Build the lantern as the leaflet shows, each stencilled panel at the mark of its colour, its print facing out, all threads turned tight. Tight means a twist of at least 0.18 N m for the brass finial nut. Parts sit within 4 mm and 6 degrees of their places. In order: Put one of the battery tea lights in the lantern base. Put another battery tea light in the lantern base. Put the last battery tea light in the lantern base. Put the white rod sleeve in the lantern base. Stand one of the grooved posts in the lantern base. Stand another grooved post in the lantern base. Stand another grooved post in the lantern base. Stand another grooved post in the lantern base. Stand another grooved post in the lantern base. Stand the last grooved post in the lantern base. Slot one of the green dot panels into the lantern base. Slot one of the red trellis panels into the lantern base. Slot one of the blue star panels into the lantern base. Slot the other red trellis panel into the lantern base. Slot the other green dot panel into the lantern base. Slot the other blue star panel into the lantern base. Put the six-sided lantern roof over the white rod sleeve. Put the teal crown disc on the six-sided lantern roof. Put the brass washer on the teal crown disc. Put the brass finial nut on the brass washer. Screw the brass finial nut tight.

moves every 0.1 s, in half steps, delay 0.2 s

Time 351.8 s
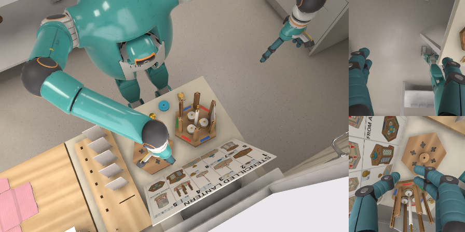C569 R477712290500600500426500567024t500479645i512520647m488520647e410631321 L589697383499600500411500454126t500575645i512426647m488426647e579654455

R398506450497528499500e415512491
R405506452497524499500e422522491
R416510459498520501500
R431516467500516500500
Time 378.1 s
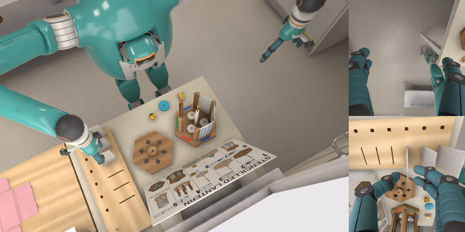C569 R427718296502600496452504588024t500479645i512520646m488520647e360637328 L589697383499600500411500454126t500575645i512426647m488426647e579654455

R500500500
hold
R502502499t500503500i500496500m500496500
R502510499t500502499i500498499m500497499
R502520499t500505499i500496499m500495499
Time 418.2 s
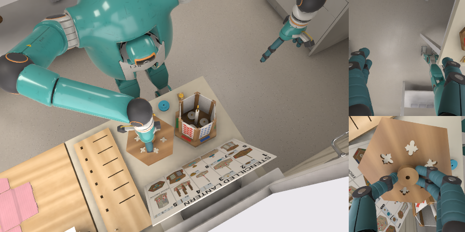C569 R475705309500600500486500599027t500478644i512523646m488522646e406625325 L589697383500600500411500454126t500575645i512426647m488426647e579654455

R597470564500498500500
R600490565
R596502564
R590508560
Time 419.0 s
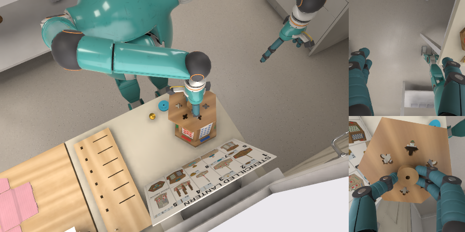C569 R512697334499600500485500599027t500478644i512523646m488522646e440627337 L590697383500600500411500454126t500575645i512426647m488426647e579654455

R500516500e501504497
Rt500526489e497500499
R499502498
hold
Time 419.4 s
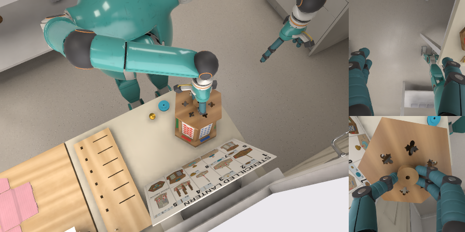C569 R515701336500600500485500599027t500478644i512523646m488522646e442628338 L589697383500600500411500454126t500575645i512426647m488426647e579654455

hold
hold
R500502500502500499500i500479492m500479492
R500506500504498501500t500525489
R500510500
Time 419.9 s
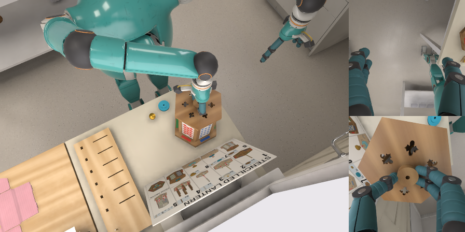C569 R515701336500600500485500599027t500477644i512523646m488522646e441628338 L590697383499600500411500454126t500575645i512426647m488426647e579654455

R501512502
R501510502500498500500
R500510500
R500510500
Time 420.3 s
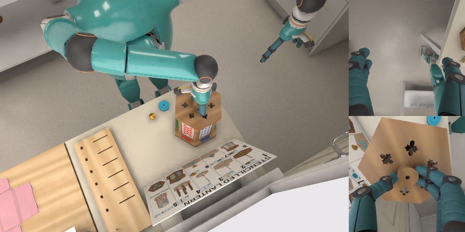C569 R515704336499600502483498599027t500477644i512522646m488522646e442630337 L590697383499600500411500454126t500575645i512426647m488426647e579654455

R500512500
R498512501
R498512501
R499510498
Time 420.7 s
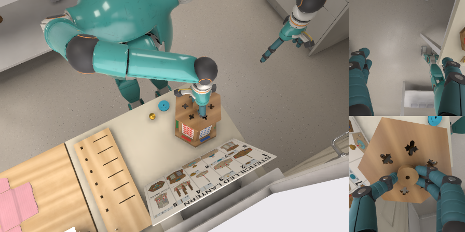C569 R515706336499600502483498599027t500477644i512522646m488522646e442630336 L590697383499600500411500454126t500575645i512426647m488426647e579654455

R500510500
R500510500
R500510500
R500510500
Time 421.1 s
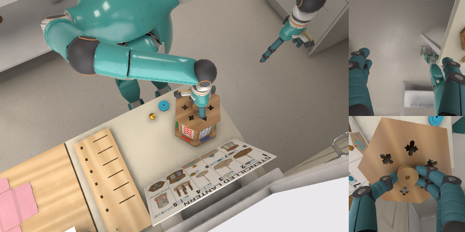C569 R515709336499600502483498599027t500477644i512523646m488522646e442631336 L590697383499600500411500454126t500575645i512426647m488426647e579654455

R500510500
R500512500
R500512500
R500510500
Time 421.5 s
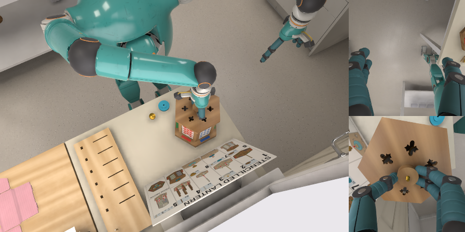C569 R515712336500600502483498599027t500477644i512522646m488522646e443633335 L590697383499600500411500454126t500575645i512426647m488426647e579654455

R500510500
R500510500
R500510500
R501508502
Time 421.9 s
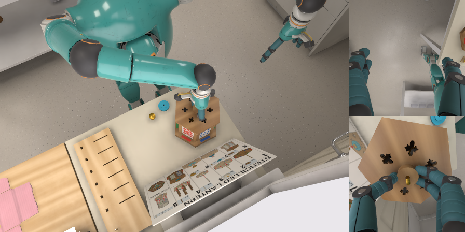C569 R515714335499600502483498599027t500477644i512522646m488522646e443634335 L590697383499600500411500454126t500575645i512426647m488426647e579654455

hold
R500500500
hold
hold
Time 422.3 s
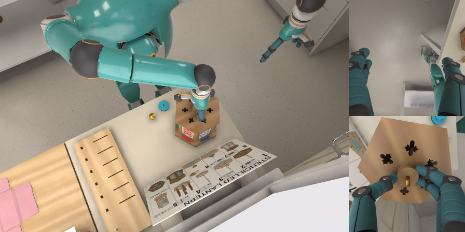C569 R515714336500600502483498599027t500477644i512523646m488522646e443634335 L589697383499600500411500454126t500575645i512426647m488426647e579654455

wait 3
Rt500513496i500489497m500489497
Rt500499500i500499500m500499500
Rt500499500i500501500m500501500
Rt500498500i500503500m500503500
Rt500497500i500504500m500504500
Rt500492500i500508500m500509500
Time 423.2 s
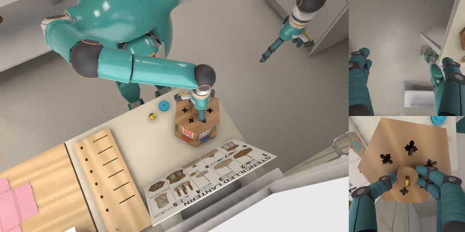C569 R515714336500600502483498599032t500475644i512525646m488524646e443634335 L590697383499600500411500454126t500575645i512426647m488426647e579654455

Rt500486501i500511500m500512500
Rt500485501
Rt500486501
Rt500490501
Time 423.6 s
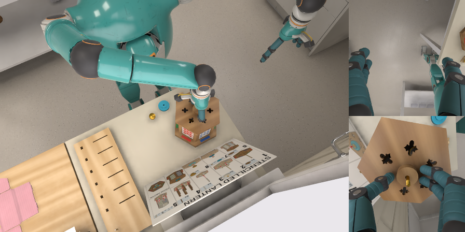C569 R515714336500600502483498599053t500464645i512534646m488534646e443634335 L590697383499600500411500454126t500575645i512426647m488426647e579654455

Ri500501501
Rm500501501
R500494500t500499500
R500480500t500501500
R497460503t500505500
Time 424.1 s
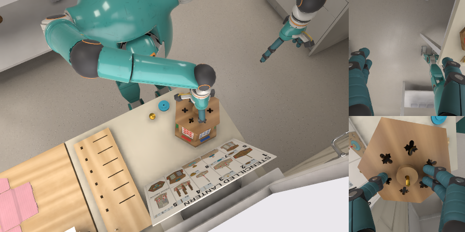C569 R515714336500600502483498599064t500456646i512537647m488537646e443634335 L590697383499600500411500454126t500575645i512426647m488426647e579654455

R488448508t500506500
R465456521500494500500t500505500
R432478544500488500500
R410494560500484500500
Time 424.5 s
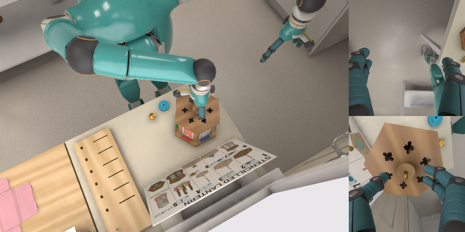C569 R513705337500600502483498598060t500460646i512537647m488537647e439628336 L590697383499600500411500454126t500575645i512426647m488426647e579654455

R403498564500480500500
R403500566501476502500
R403502566501476502500
R412518559500476500500e451474503
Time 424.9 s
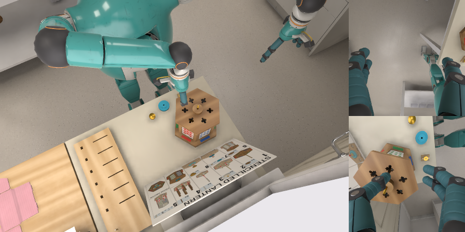C569 R493704350500600501469499595059t500461646i512537647m488537647e422618335 L589697383499600500411500454126t500575645i512426647m488426647e579654455

R425548549500474500500
R455578529501474502500
R492600507501476502500
R516606491501478502500
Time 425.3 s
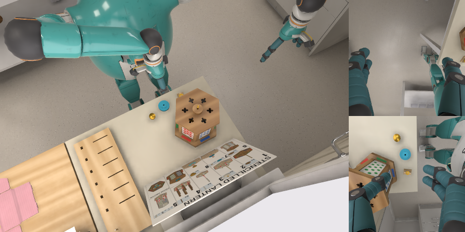C569 R475711361500600500451500587058t500461646i512537647m488537647e417617335 L589697383500600500411500454126t500575645i512426647m488426647e579654455

R522604485500480500500
R521588485499484498500e555546489
R515572489499488498500
R510554493
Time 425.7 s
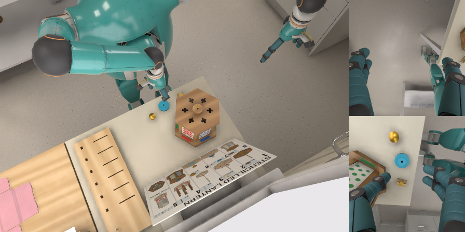C569 R478734360499600500438500578058t500461646i512537647m488537647e431628331 L590697383499600500411500454126t500575645i512426647m488426647e579654455

R509536495500496500500
R504522499
R502510499
hold
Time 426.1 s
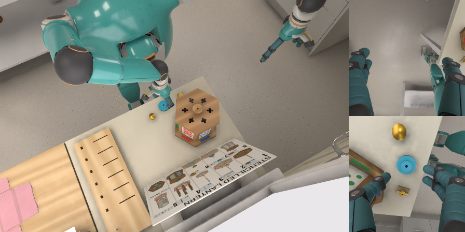C569 R480745358499600500434499575058t500461646i512537647m488537647e436634329 L590697383500600500411500454126t500575645i512426647m488426647e579654455

hold
R500516500
R499532498
R499542498
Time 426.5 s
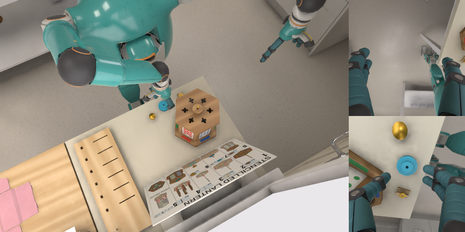C569 R481746358500600500434500575058t500461646i512537647m488537647e437635329 L590697383499600500411500454126t500575645i512426647m488426647e579654455

R499544498
R500534500
R500520500
hold
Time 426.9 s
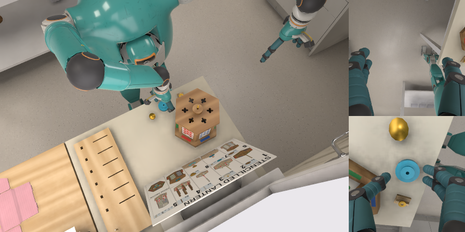C569 R481755358499600500434499575058t500461646i512537647m488537647e441640329 L590697383499600501411500454126t500575645i512426647m488426647e579654455

hold
hold
Rt500505500i500495500m500495500
hold
Rt500505500i500495500
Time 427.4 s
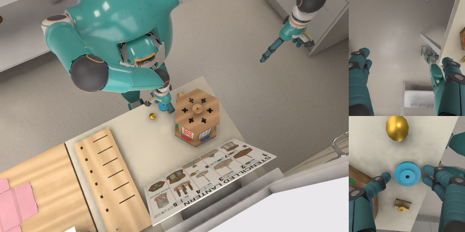C569 R481756358499600500434499575058t500462646i512537647m488537647e442641329 L590697383499600500411500454126t500575645i512426647m488426647e579654455

Rt500505500i500495500m500495500
Rt500505500i500495500m500495500
Rt500505500i500495500m500495500
Rt500505500i500494500m500494500
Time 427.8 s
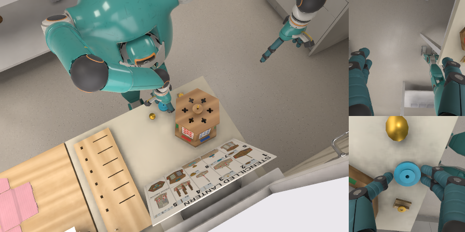C569 R481756358500600500434500575049t500466646i512533647m488533647e442641329 L590697383499600500411500454126t500575645i512426647m488426647e579654455

Rt500501500i500499500m500499500
Rt500505499i500497499m500497499
Rt500508498i500495499m500495499
Rt500510497i500493498m500493498
hold
R500494500i500492499m500492499
R500478500t500509498i500493499
R500454500499504498500
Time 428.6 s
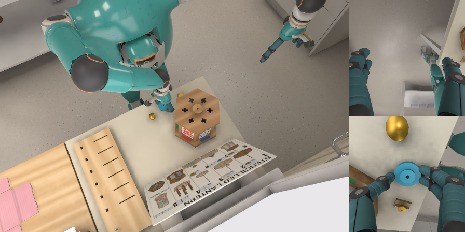C569 R481756358500600500434500575042t500470645i512529646m488530646e442641329 L590697383499600500411500454126t500575645i512426647m488426647e579654455

R500432500500510500500
R500414500500516500500
R502396499500522500500e448436516
R505386496500528500500
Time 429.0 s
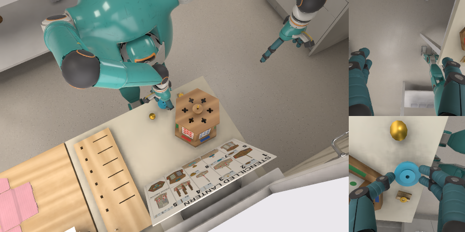C569 R481744358500600500438500578042t500470645i512529647m488530647e434632330 L590697383499600500411500454126t500575645i512426647m488426647e579654455

R509384495501532502500
R521390485501534502500
R538396475500534500500
R558414463500534500500
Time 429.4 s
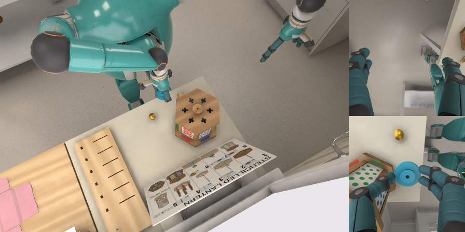C569 R481722357500600500454500589042t500470645i512529647m488530647e425622333 L589697383499600500411500454126t500575645i512426647m488426647e579654455

R577442451501532502500
R587470443501530502500
R587490442500528500500
R579498446499522498500
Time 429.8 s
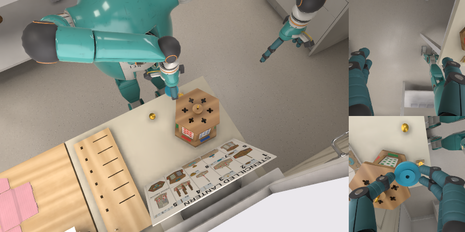C569 R493703350500600500478500598042t500470645i512529647m488530647e425618336 L589697383500600500411500454126t500575645i512426647m488426647e579654455

R566500456497516499500
R547504469497510499500
R526508482
R512510492500502500500
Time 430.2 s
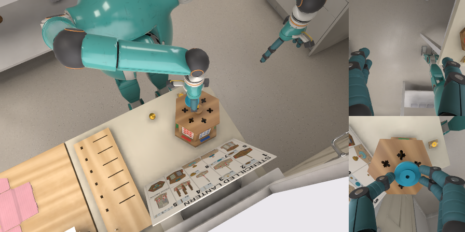C569 R512702338499600501496499600042t500470645i512529647m488530647e440627337 L590697383500600500411500454126t500575645i512426647m488426647e579654455

hold
R500504500
R499500498497500499500
hold
